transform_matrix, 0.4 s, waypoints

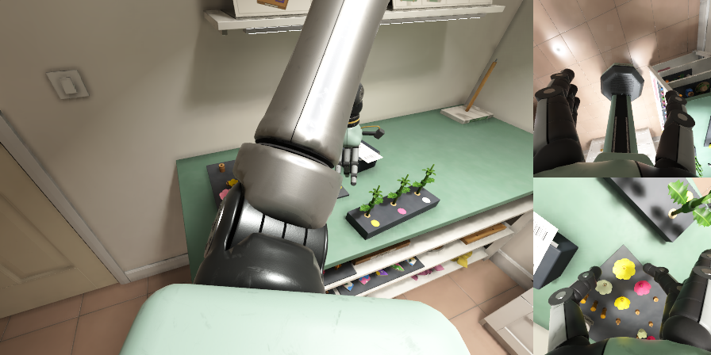R -161 -721 125, -20 7 -98, 27 96 1, 61, tips 0 -40 145, 23 103 129, 0 39 147, -23 97 134. L 485 33 293, 0 0 -100, 0 -100 0, 126, tips 0 76 145, 23 -74 147, 0 -74 147, -23 -74 147. Base. Head -86 41. Camera 59 -87 604, 5 -75 -65, -100 -7 0
right matrix: -0.942 0.267 -0.202 -0.161 0.258 0.963 0.071 -0.721 0.214 0.014 -0.977 0.125; gripper: 0.061; thumb: 0.000 -0.040 0.145; index: 0.023 0.103 0.129; middle: 0.000 0.039 0.147; ring: -0.023 0.097 0.134
left matrix: 1.000 0.000 -0.002 0.485 0.000 -1.000 0.001 0.033 -0.002 -0.001 -1.000 0.293; gripper: 0.126; thumb: 0.000 0.076 0.145; index: 0.023 -0.074 0.147; middle: 0.000 -0.074 0.147; ring: -0.023 -0.074 0.147
base: 0.000 0.000 0.000
head: -1.498 0.710

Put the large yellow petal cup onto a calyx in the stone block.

right matrix: -0.944 0.265 -0.199 -0.131 0.256 0.964 0.069 -0.725 0.210 0.014 -0.978 0.076; gripper: 0.062; middle: 0.000 0.038 0.147; ring: -0.023 0.101 0.131
left matrix: 1.000 0.000 -0.001 0.484 0.000 -1.000 0.001 0.033 -0.001 -0.001 -1.000 0.293
